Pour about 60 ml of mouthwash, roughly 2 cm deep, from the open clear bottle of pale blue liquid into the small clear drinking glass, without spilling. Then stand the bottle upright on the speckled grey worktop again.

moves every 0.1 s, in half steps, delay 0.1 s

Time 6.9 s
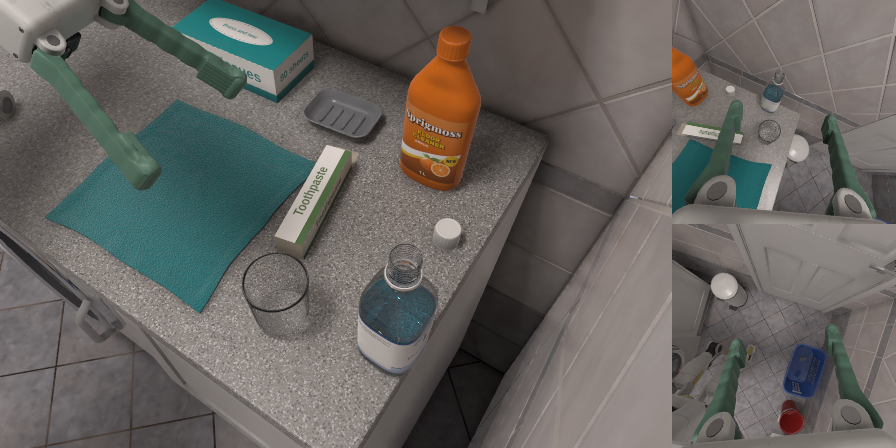C554 R323564146537592483485488402124e220499151 L469581332572559463463486408124e367537419

hold
L506508500502502499500
L517522501502504501500
L534540503504508501500
L547556503507512502500
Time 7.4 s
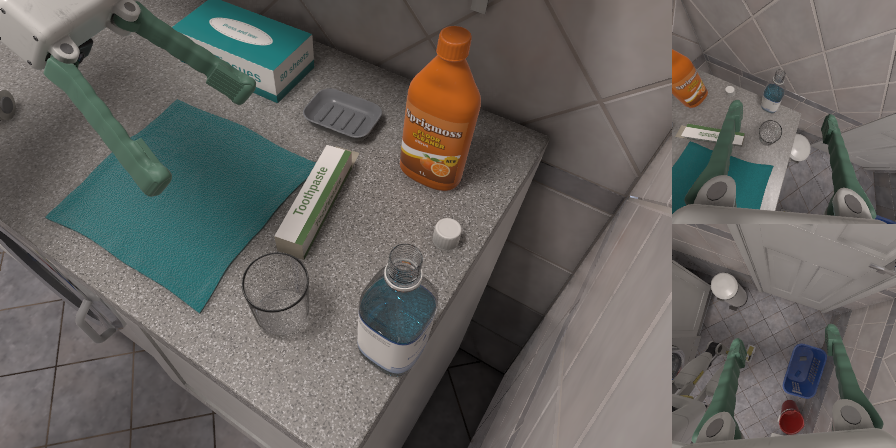C554 R323564146537591483485488402124e220499151 L472584332570560462462487409124e369538419

L557570502509516502500
L562578499511518501500
L567580493513518501500
L568582489513518501500
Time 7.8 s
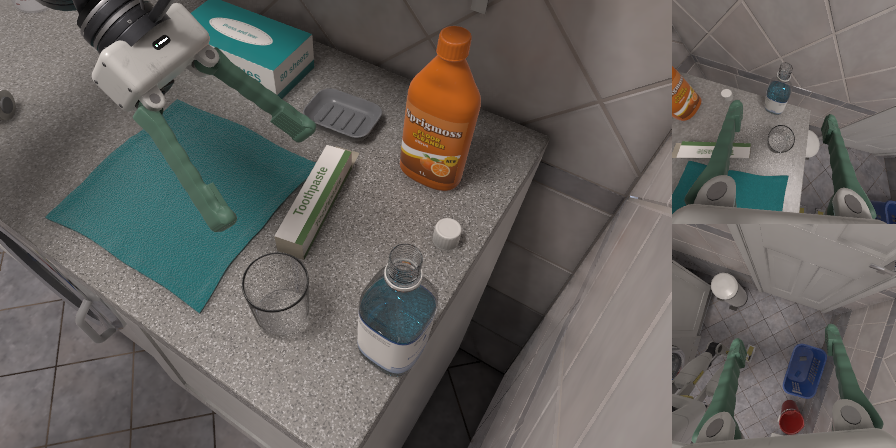C554 R323564146537591483485488402124e220499151 L484600332565564458450493413124e379542418

L562578484511516501500
L553568481509514502500
L542550480509510502500
L529536483506508500500
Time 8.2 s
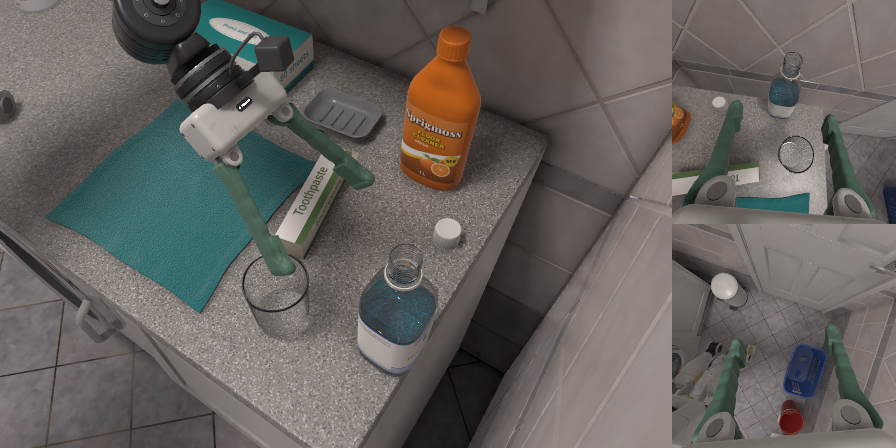C554 R323564146537592483485488402124e220499151 L497616329558568455440498420124e395547413

L516520489
hold
L502500499500500500500
hold
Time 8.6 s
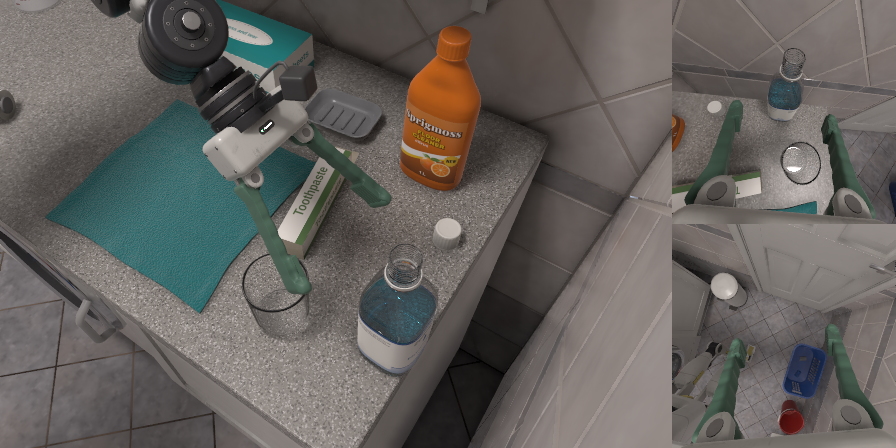C554 R323564146537592483485488402124e220499151 L500619327557569455438500421124e400549410

L499500498500500500482
L505506494
L512516490
L524530481500498500500
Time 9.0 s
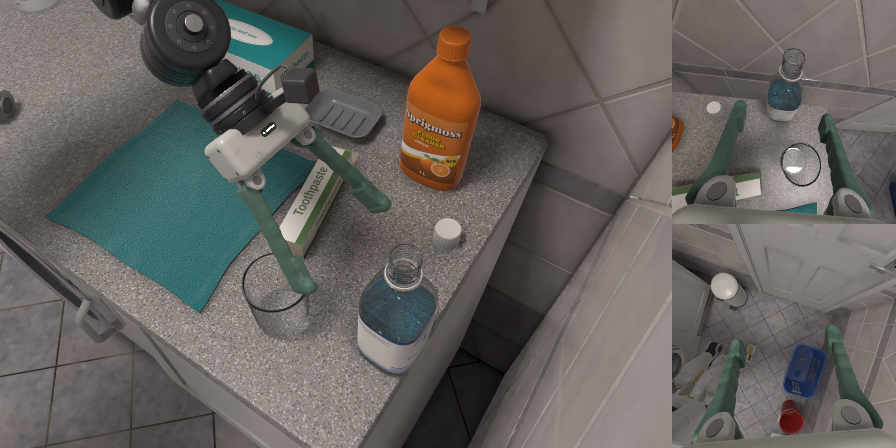C554 R323564146537592483485488402124e220499151 L501620326557569455438500421108e401550410

L532540474500496500500
L541550467500496500500
L546558464500496500494
L544556466
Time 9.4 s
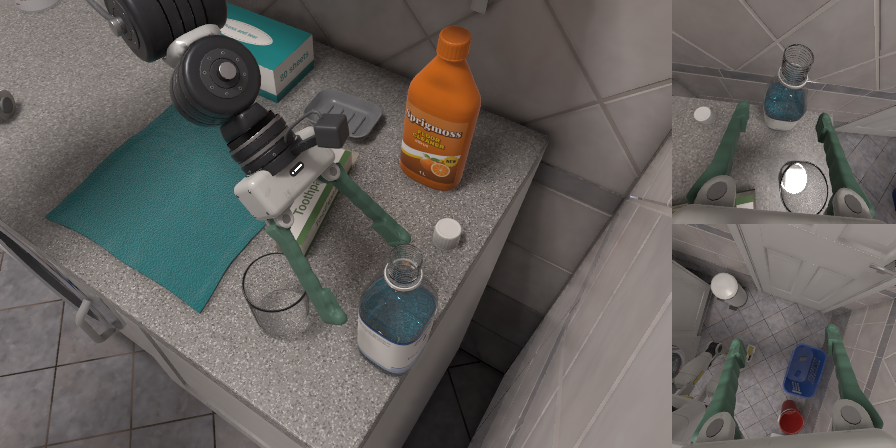C554 R323564146537592483485488402124e220499151 L507628321558569456440500420106e409555406

L538546472502498499482
L529532479
L520522484
L510514493
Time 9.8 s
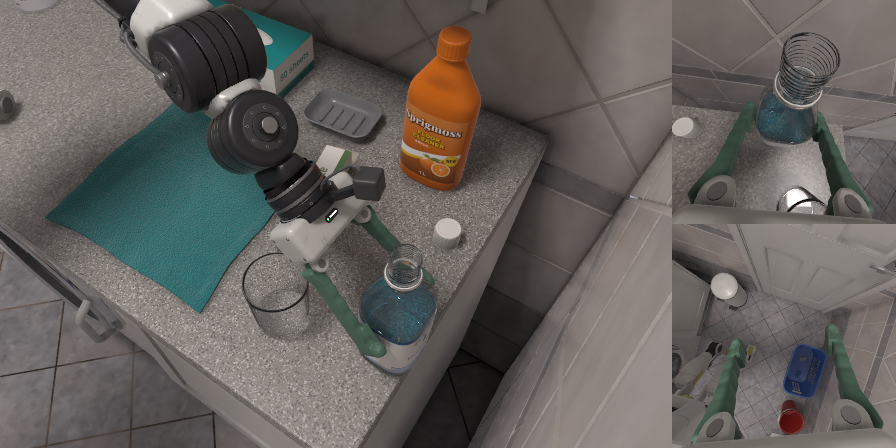C554 R323564146537592483485488402124e220499151 L515638315558569457441500420086e418562399

hold
L500500500
L500500500500500500479
hold
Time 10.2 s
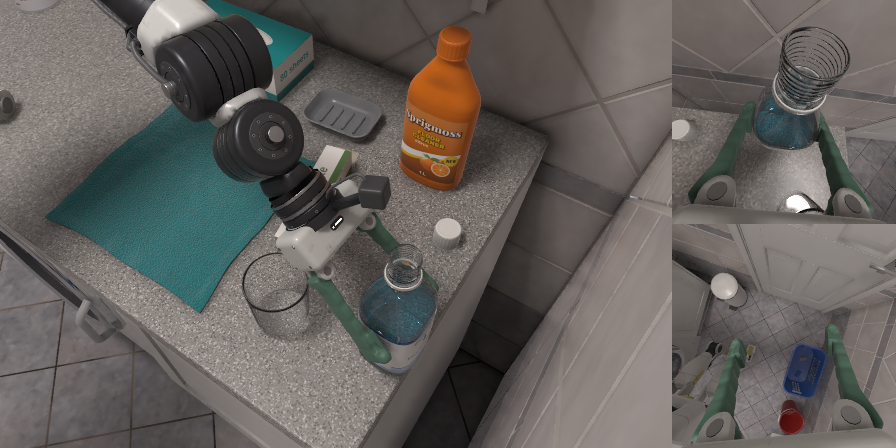C554 R323564146537592483485488402124e220499151 L517640314558569457441500419086e420563397

L500500500
hold
hold
hold
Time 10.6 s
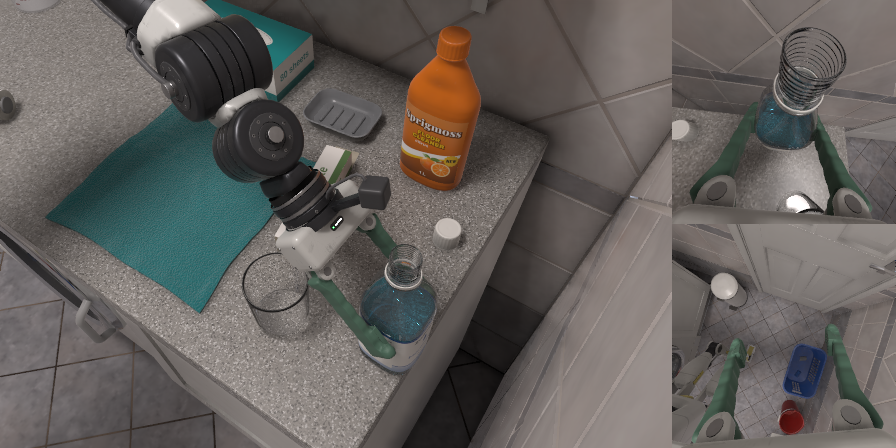C554 R323564146537592483485488402124e220499151 L517640313558569457441500419069e420563397

hold
hold
L499482502500500500496
L499464502
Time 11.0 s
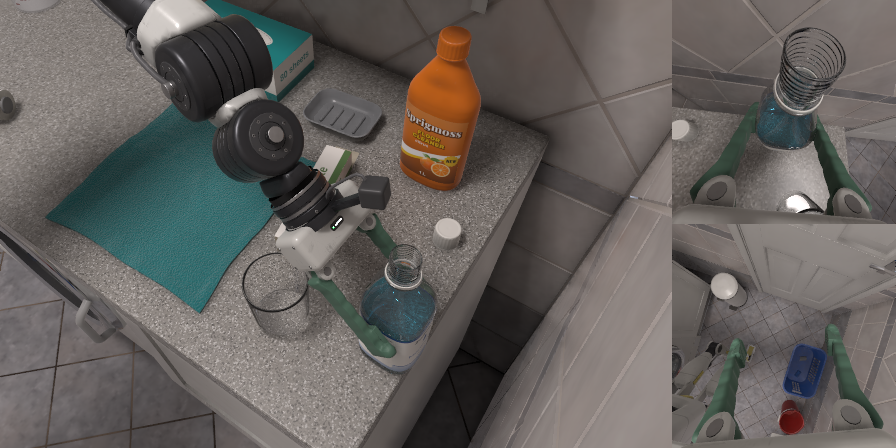C554 R323564146537592483485488402124e220499151 L517640314558569457441500419068e420563397

L499448504505506494500
L494448508512512492500
L492456509519516488500
L492468509523520485500
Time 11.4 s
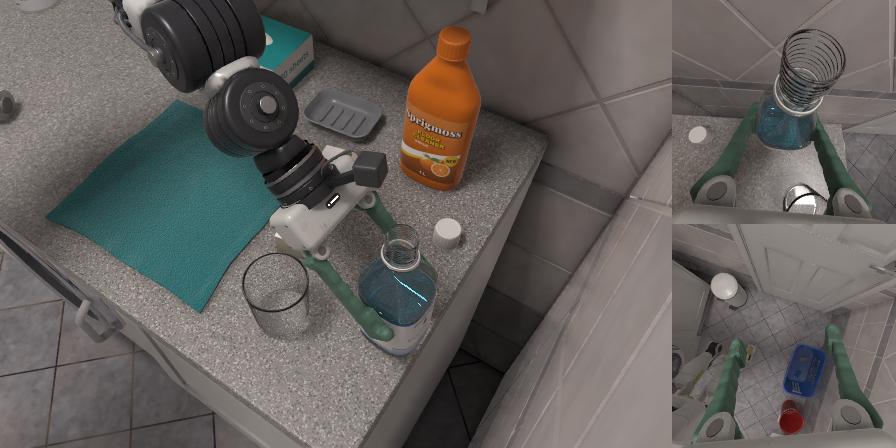C554 R323564146537592483485488402124e220499151 L516632315558569458437506422068e418561399

L495478510525524485500
L496482514523526485500
L493486512520526484500
L491488513520528482500
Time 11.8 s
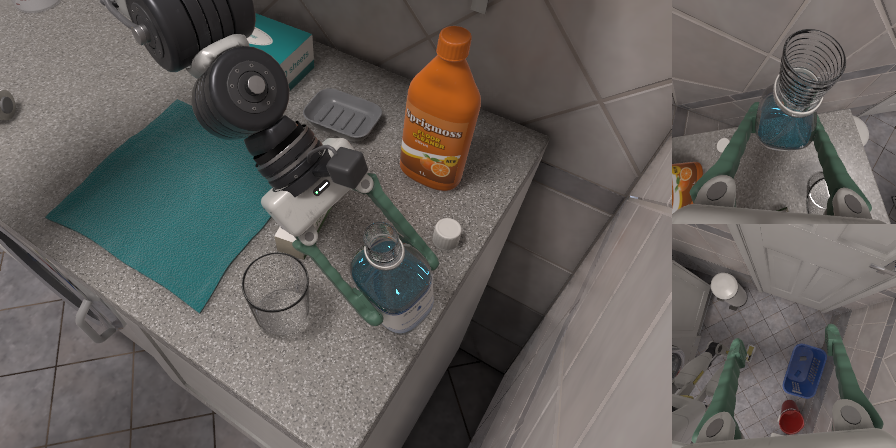C554 R323564146536592483485488402124e220499151 L515626318559570460426528439068e416559400

L491494511520528482500
L493494510517528480500
L493498510515528481500
L494500514515528481500
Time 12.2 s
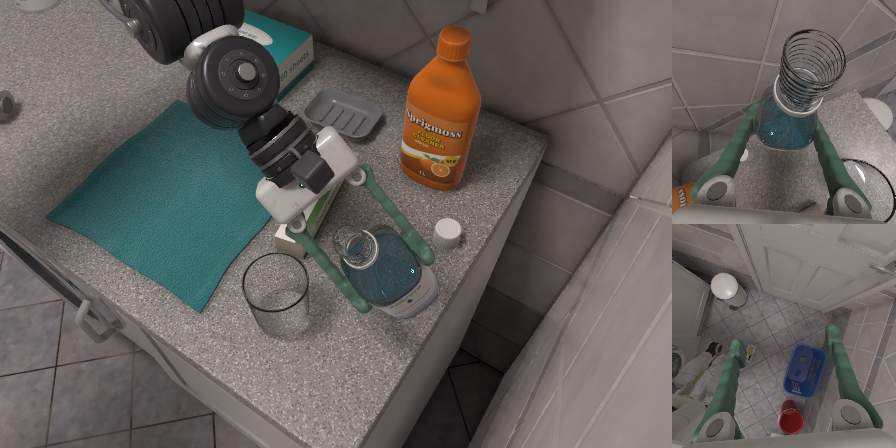C554 R323564146537592483485488402124e220499151 L513625320560567457421546460068e413557403

L493502512515528479500e481496514
L493504512512528478500
L492506509512528478500
L495506512512526478500
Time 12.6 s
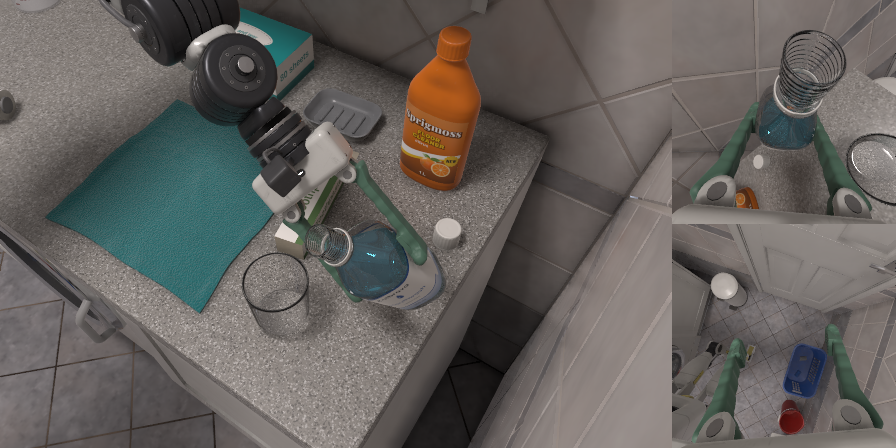C554 R323564146537592483485488402124e220500151 L512627322561562450423561482068e409555406

L495512510510526476500
L496514509507526475500
L496516509507526473500
L498518507507526473500
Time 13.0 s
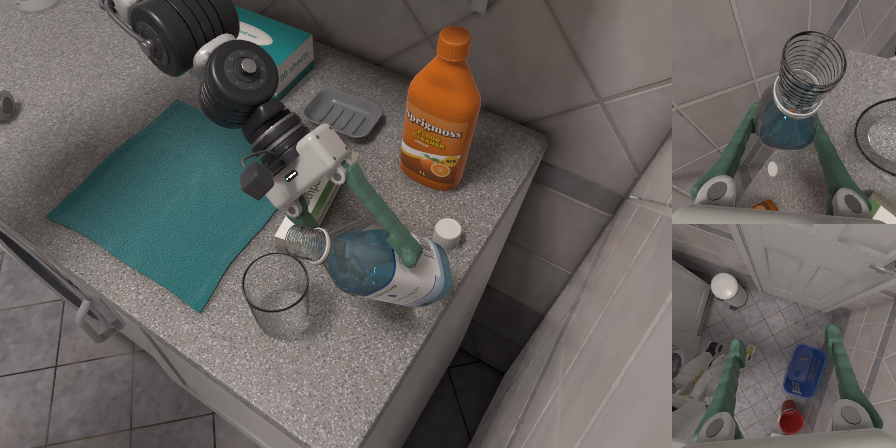C554 R323564146537592483485488402124e220499151 L511629324561556443432573499068e407554407

L499518504507522475500
L501516502506518477500
L501510502503512482500
L501506502501508487500
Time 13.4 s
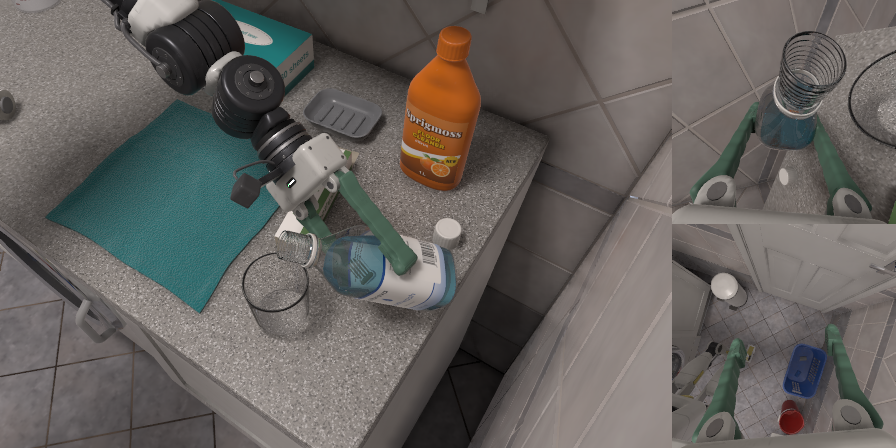C554 R323564146537592483485488402124e220499151 L511634325560547435449585514068e408555406

L500504500500506492500
L500504500500504494500e509500493
L500502500500502494500
Re499498498 L500504500502502493500e512492492
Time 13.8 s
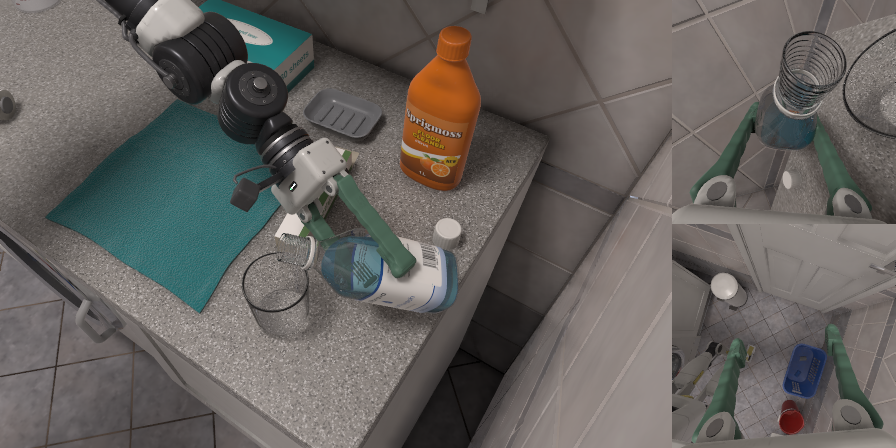C554 R323563146537591483485488402124e220499151 L512635325560543432455588516068e409556406

L500504500500502494500
L498502501501502496500
hold
Re498500501 Le503494497
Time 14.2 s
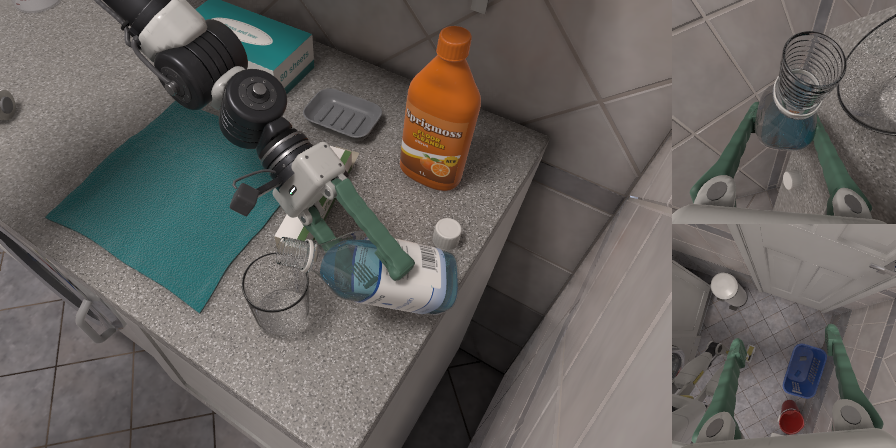C554 R323564146537592483485488402124e220499151 L512637325560542432457589517068e411556404

hold
hold
L500496500499500496500
Re498500501 L500498500e507496494
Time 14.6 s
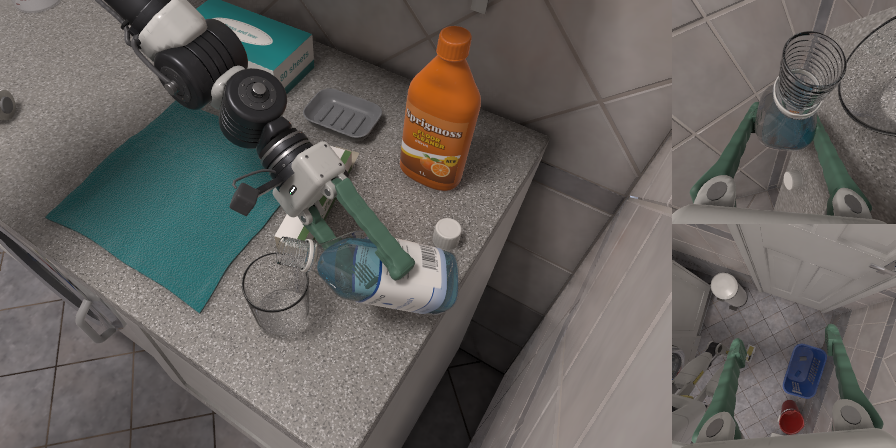C554 R323564146537592483485488402124e220499151 L512636325560542432458589517068e411555404

L501500502500500494500e509494493
L501500502502500493500e514488490
L500500500500498494500e510488491
L500500500500498494500e514492490
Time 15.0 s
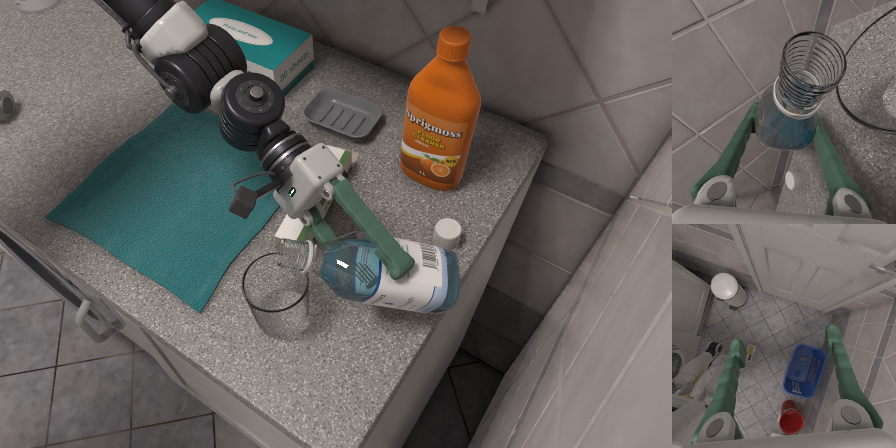C554 R323564146537592483485488402124e220499151 L512637326562540432461590517068e413554403

L501500502502500491500e514494490
L503494503502500491500e512490490
L501498502500498494500e515488487
L499500498500498494500e520490484
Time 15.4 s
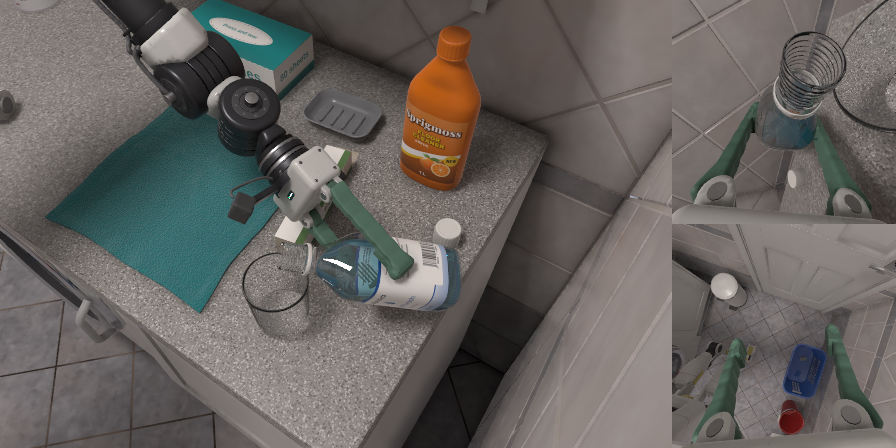C554 R323564146537592483485488402124e220499151 L513637326564537433465592518068e416553401

L499500496502500491500e520496484
L502496499501500489500e522492481
L500494500501500487500e528494475
L500490500500498485500e531490470
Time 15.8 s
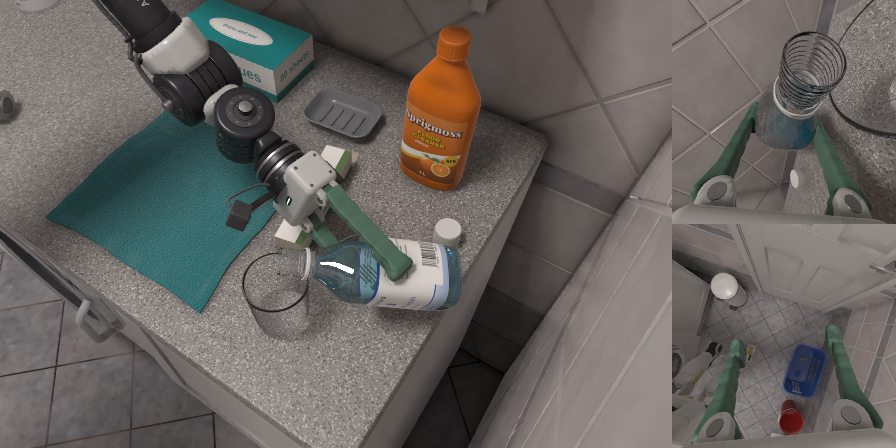C554 R323564146536592483485488402124e220499151 L513638326566534433470594518068e420551397

L500486500502498485500e534486465
L501480498502500485500e535490463
L501482498500500485500e531490464
L499486498499500490500e528496467
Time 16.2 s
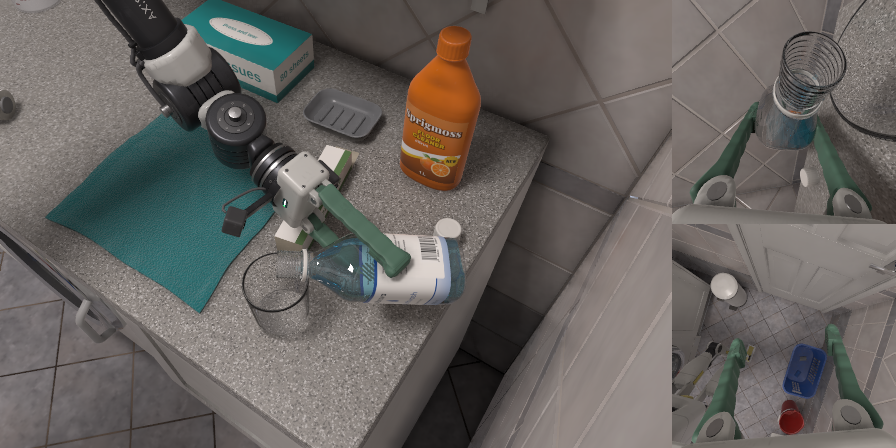C554 R323564146536592483485488402124e220499151 L513635325570527434481596519068e427548390

L500488500500500492500e523500472
L500492500500500494500e512498484
Le505502494
hold
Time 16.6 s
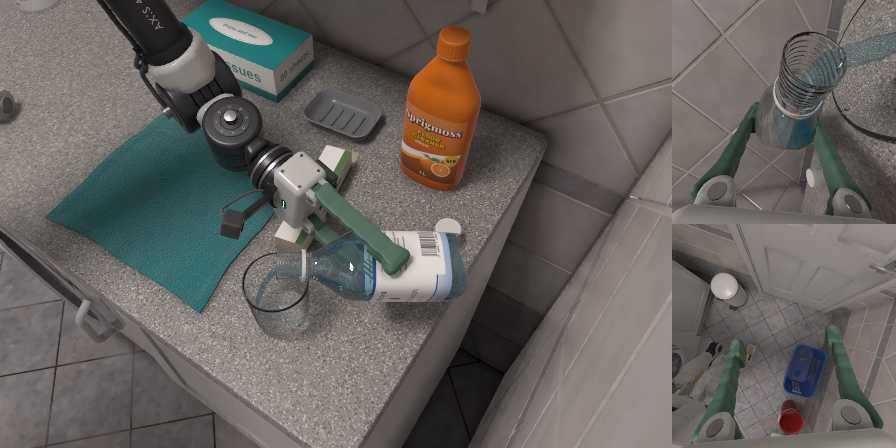C554 R323564146536592483485488402124e220499151 L513633325572523434486597519068e432548384

hold
hold
hold
hold
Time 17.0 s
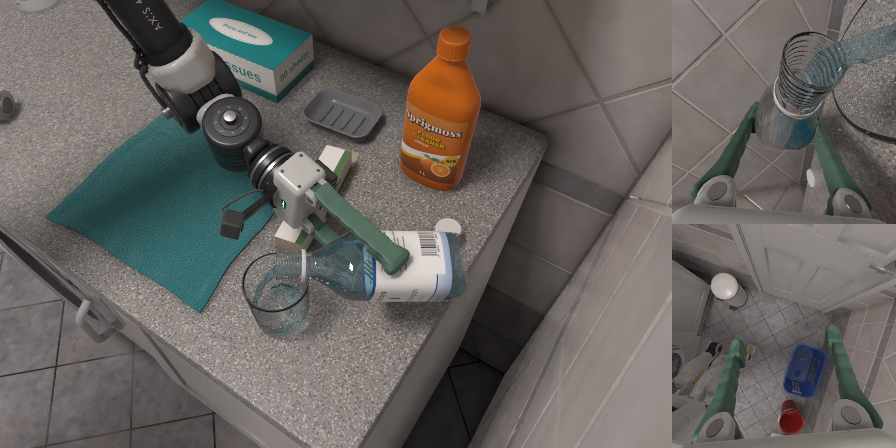C554 R323564146537592483485488402124e220499151 L513633325572523434486597518068e432548384

hold
hold
hold
hold
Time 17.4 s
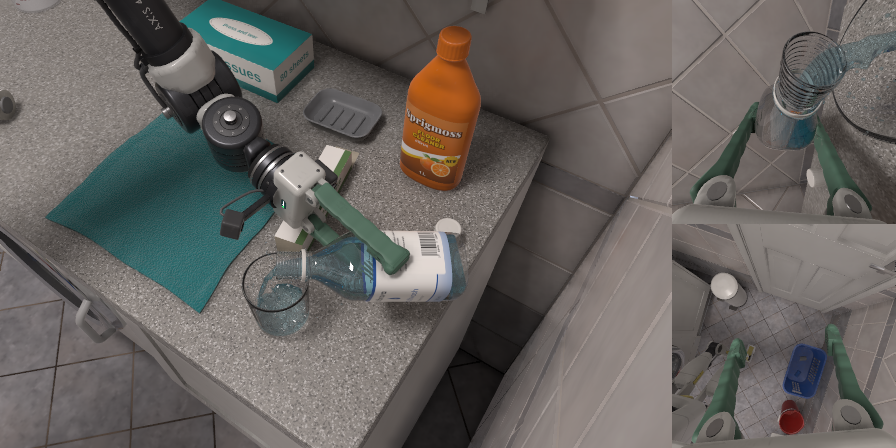C554 R323564146537592483485488402124e220499151 L513633325572523434486597518068e432548384

hold
hold
hold
hold
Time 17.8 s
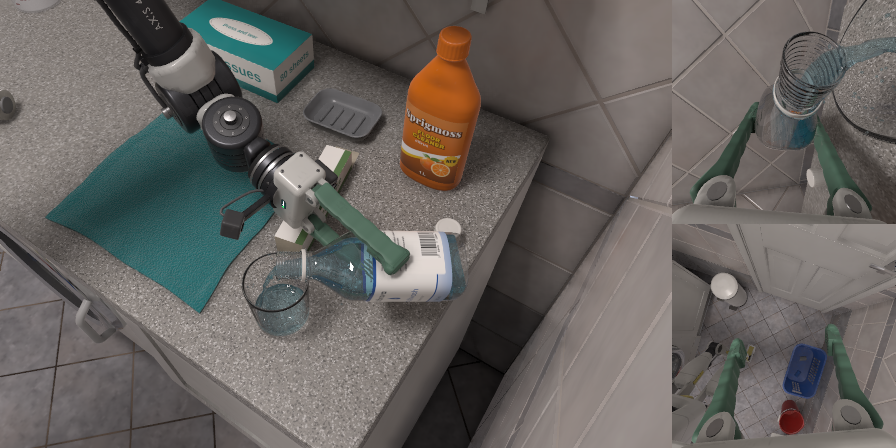C554 R323564146537592483485488402124e220499151 L513633325572523434486597518068e432548384

hold
hold
hold
hold
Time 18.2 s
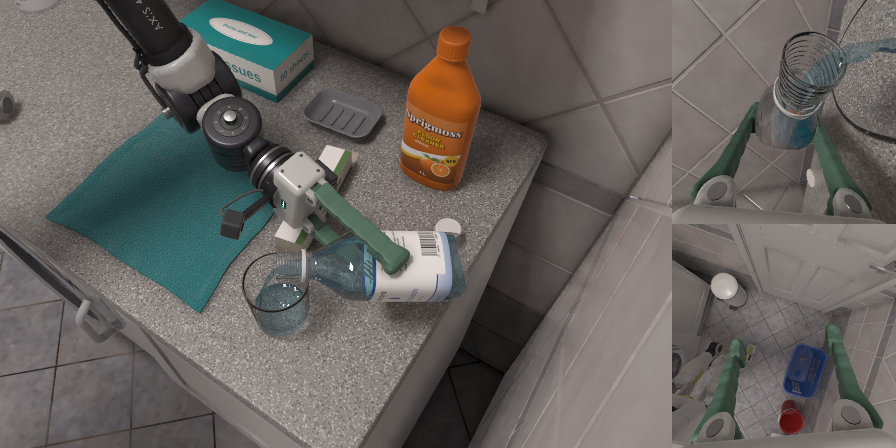C554 R323564146537592483485488402124e220499151 L513633325572523434486597518068e432548384

hold
hold
hold
hold
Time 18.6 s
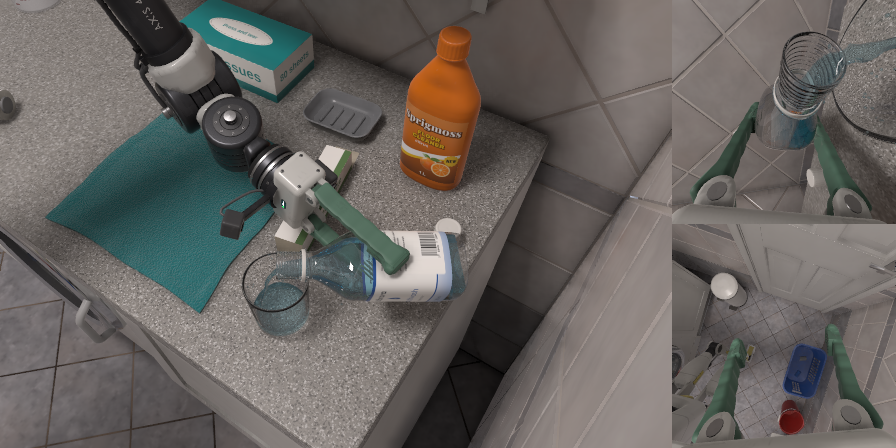C554 R323564146537592483485488402124e220499151 L513633325572523434486597518068e432548384

hold
L498498501
L498504501499500504500
L498510501499500511500
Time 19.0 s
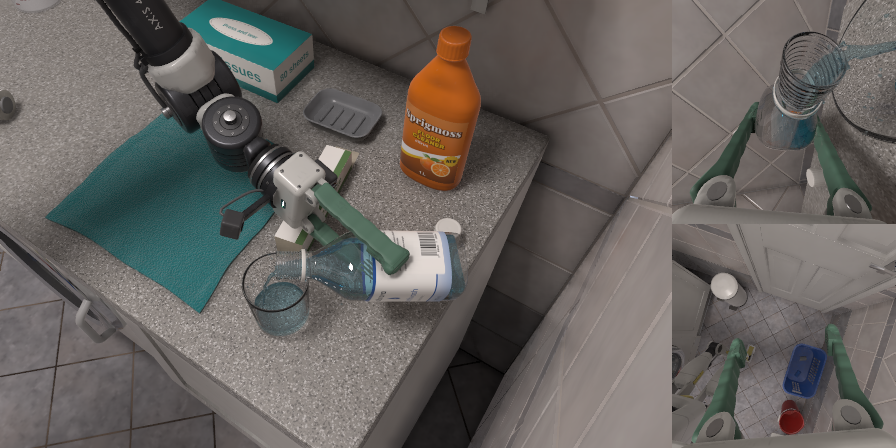C554 R323564146537592483485488402124e220499151 L513634325572523434486597518068e432548384

L498518501499500519500
L496520499499500525500
L491506496498500530500
L489490497499498534500
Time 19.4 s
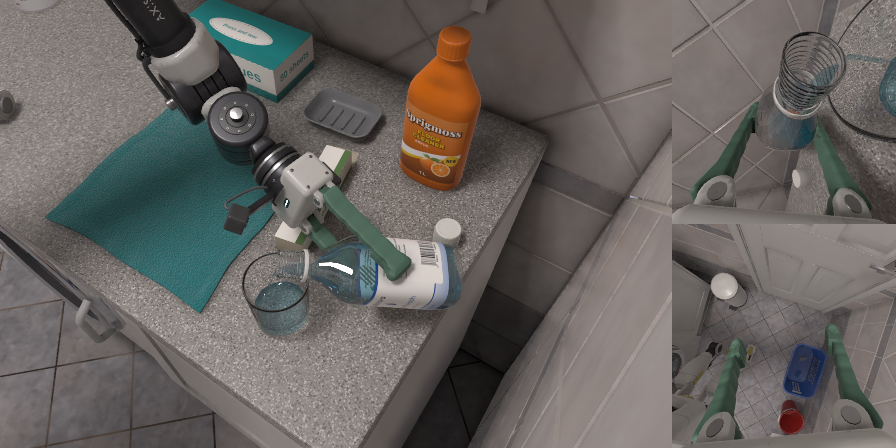C554 R323564146537592483485488402124e220499151 L512638325567534434470594517068e433545382

L491476498499490534500
L493472498496482530500
L495472497496478528500
L497474497495476526500
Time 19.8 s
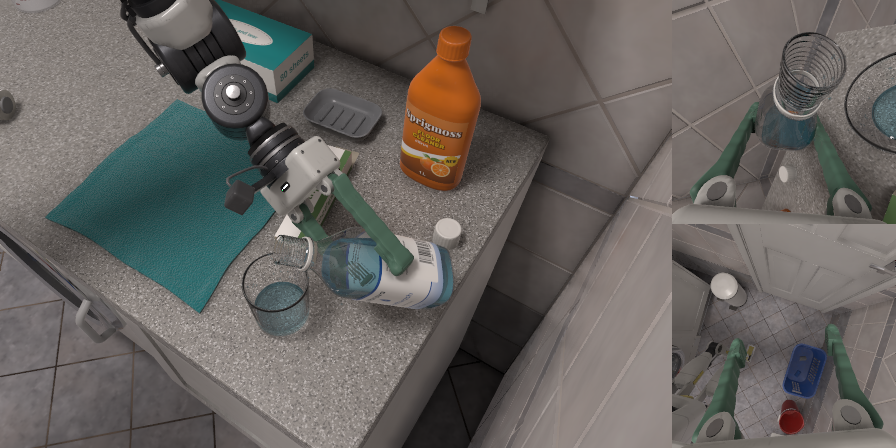C554 R323564146536592483485488402124e220499151 L511633325563548439446584511068e433529375

L499476496493474527500
L498480494493474525500e494448464
L500480494492474523500
L500482492492474523500
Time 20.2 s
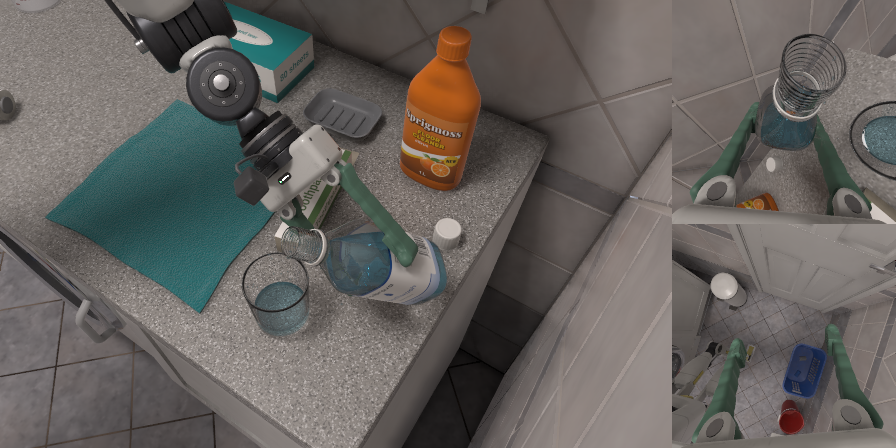C554 R323564146536592483485488402124e220499151 L510629324563558448430571496068e431516367

L502486491490474522500
L502488491488472522500e483478505
L502490493487472520500e483484513
L502490491487472518500
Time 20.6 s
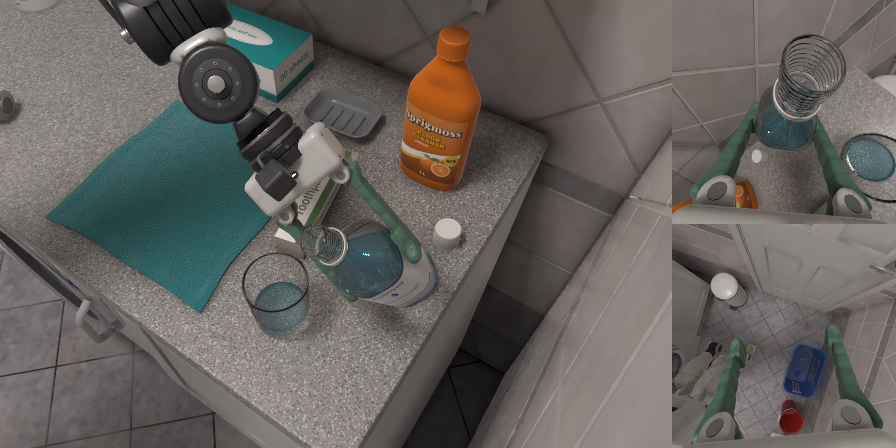C554 R323564146536592483485488402124e220499151 L511627322562565456422557475068e429509364

L500494492485472519500e492490500
L501496489485472519500e489502520
L503498489483474520500e490506524
L502500491482474518500
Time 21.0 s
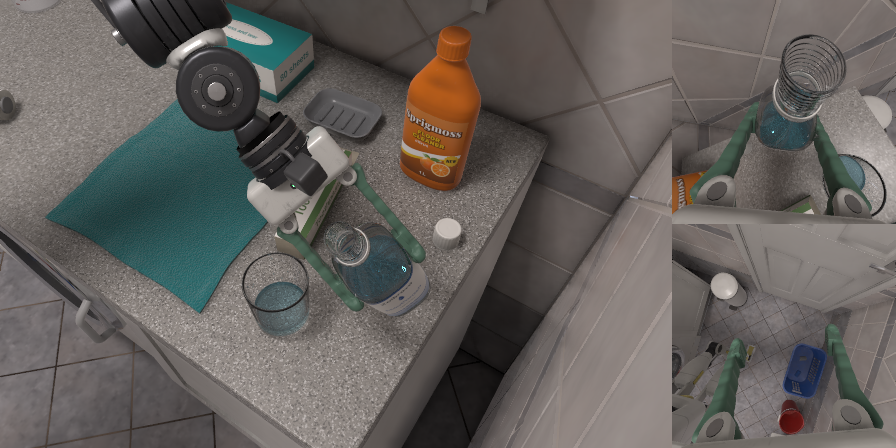C554 R323564146537592483485488402124e220499151 L511626320560570461422541453068e427507366

L502504493480474516500
L503506489480474516500
L503510489478474517500
L502516491477474515500
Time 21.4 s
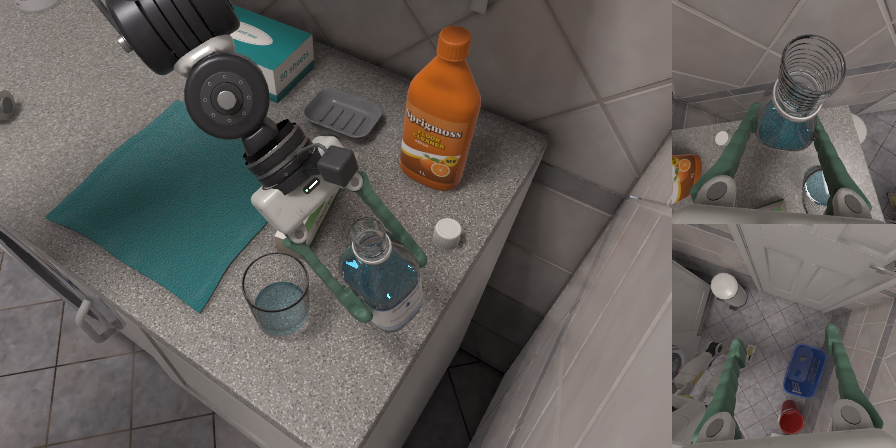C554 R323564146537592483485488402124e220499151 L512628318558572462429522433068e427509368

L502520493475476514500
L502526493475480514500
L500540494484488509500
L500546494e521540500
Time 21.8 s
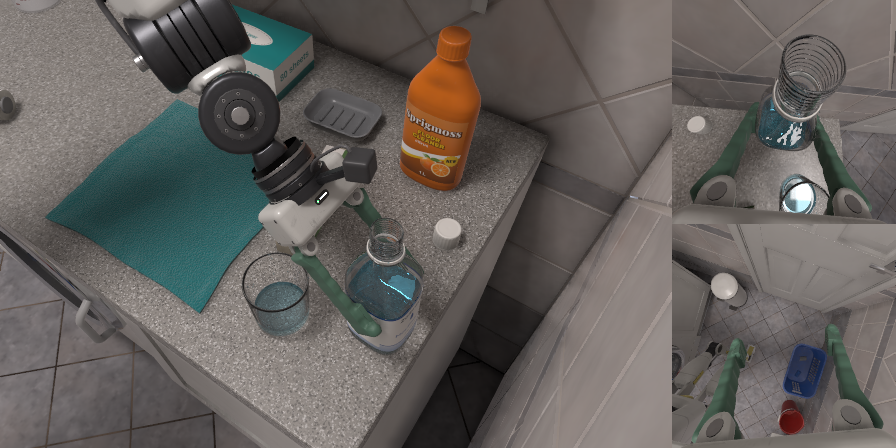C554 R323564146537592483485488402124e220499151 L513633316557571458440501420068e428516373

L499534496e515526496
L499516498e508514498
Le502504499
hold
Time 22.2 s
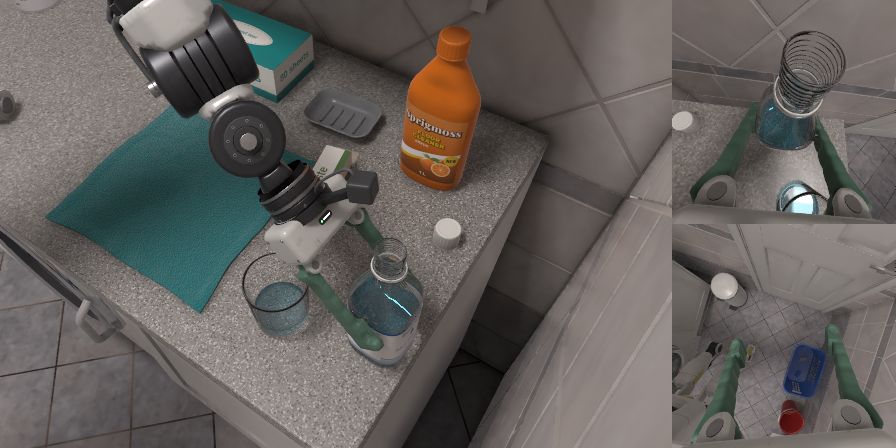C554 R323564146537592483485488402124e220499151 L513640316557571458441501420068e431523373

L498502501500500500500
hold
hold
hold
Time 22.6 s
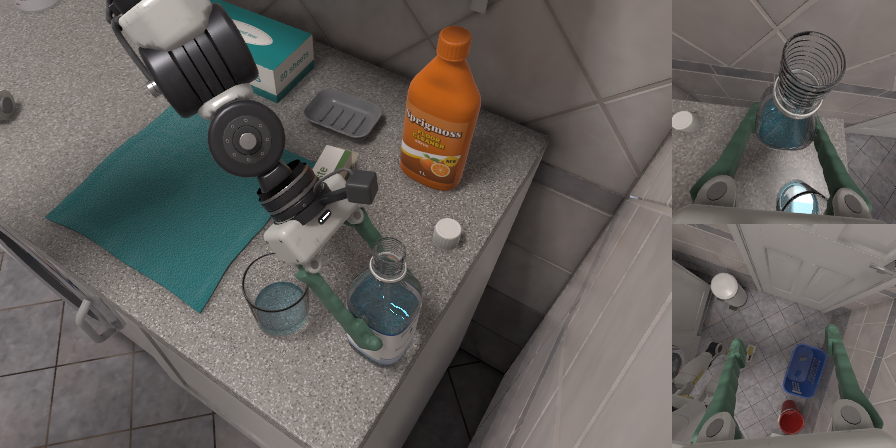C554 R323564146537592483485488402124e220499151 L513640316557571458441501420068e431523373

hold
hold
L500498500
hold
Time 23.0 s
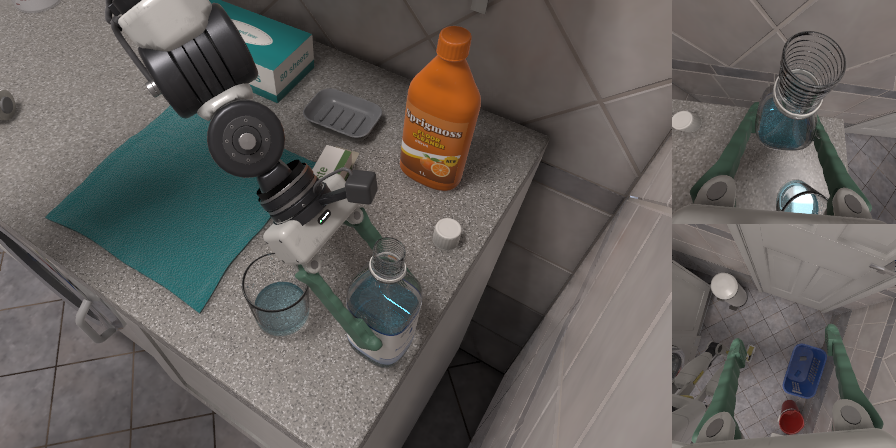C554 R323564146537592483485488402124e220499151 L513640316557570458441501420068e431523373

hold
hold
L498498501
hold
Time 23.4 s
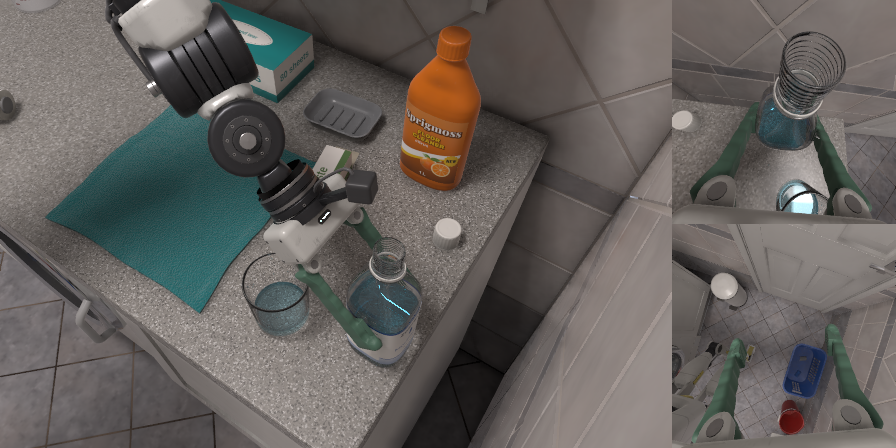C554 R323564146537592483485488402124e220499151 L513640316557571458441501420068e431523373

L500498500
hold
hold
L500500500500500500530
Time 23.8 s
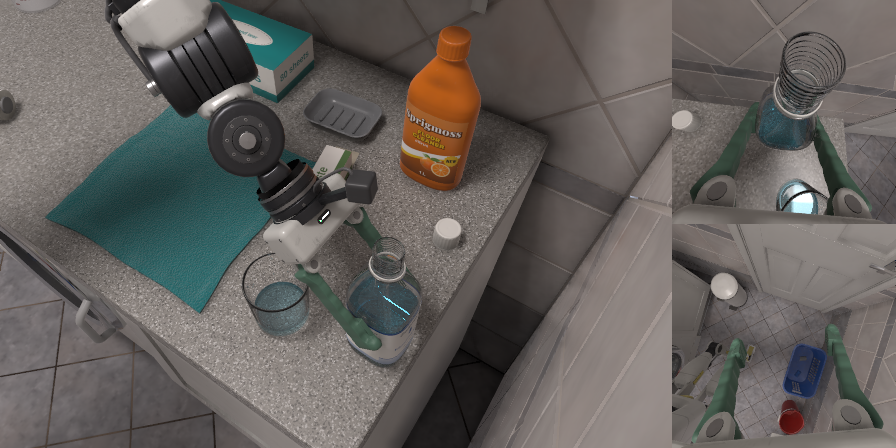C554 R323564146537592483485488402124e220499151 L513640316557571458441501420068e431523373

hold
hold
hold
hold
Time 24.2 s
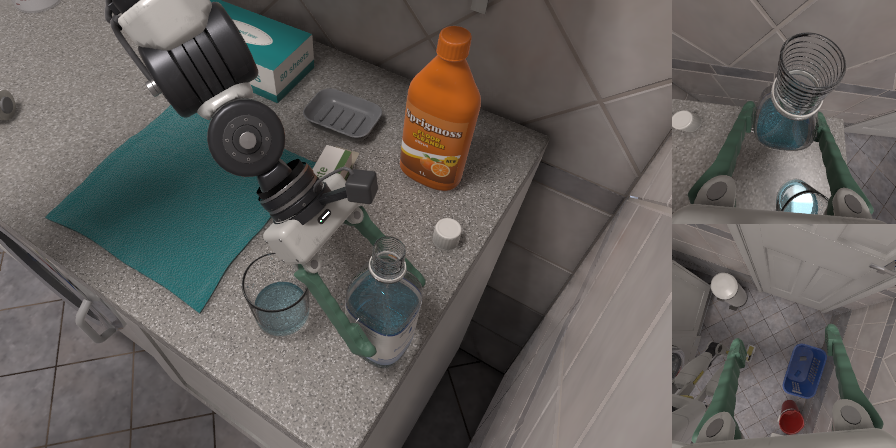C554 R323564146537592483485488402124e220499151 L513640316557571458440500420095e431523374

hold
L495494504500500500506
L484484511
L473466520
